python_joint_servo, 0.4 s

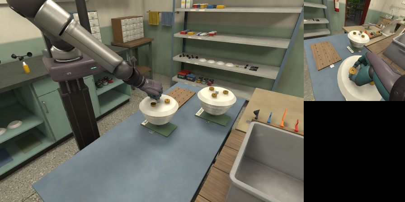R joints 21 63 49 111 25 5 -66, 421 282 162, -31 29 -91, 62 79 4, 8, tips 17 31 124, 15 64 125, 6 44 65, -10 42 58, -21 41 53. Torso joints 833. Base. Camera 1017 -152 577, -70 49 -51, 59 81 -3
arm.servo_j([0.361, 1.093, 0.853, 1.941, 0.441, 0.093, -1.158])
arm.gripper.move(0.008)
arm.move_thumb(0.017, 0.031, 0.124)
arm.move_index(0.015, 0.064, 0.125)
arm.move_middle(0.006, 0.044, 0.065)
arm.move_ring(-0.010, 0.042, 0.058)
arm.move_little(-0.021, 0.041, 0.053)
torso.move(0.833)
base.move(0.000, 0.000, 0.000)

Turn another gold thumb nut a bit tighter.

arm.servo_j([0.443, 1.187, 0.984, 2.095, 0.495, -0.336, -1.050])
arm.gripper.move(0.000)
arm.move_thumb(0.025, 0.066, 0.107)
arm.move_index(0.022, 0.030, 0.109)
arm.move_middle(0.006, 0.044, 0.064)
arm.move_ring(-0.010, 0.043, 0.058)
arm.move_little(-0.021, 0.042, 0.051)
